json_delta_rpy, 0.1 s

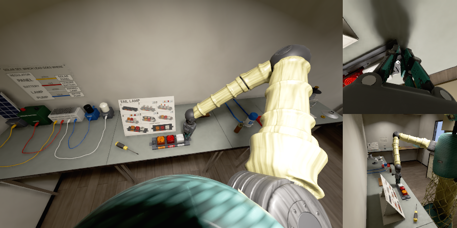R 541 -338 46, 1 0 -100, -83 -55 0, 16. Base. Head -22 46. Camera 125 -31 807, 64 -26 -72, -37 -93 0

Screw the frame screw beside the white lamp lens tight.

{"arm": {"position": {"x": 2.1, "y": 2.6, "z": -0.1}, "rotation": {"roll": 0.1, "pitch": 0.0, "yaw": 10.4}}}
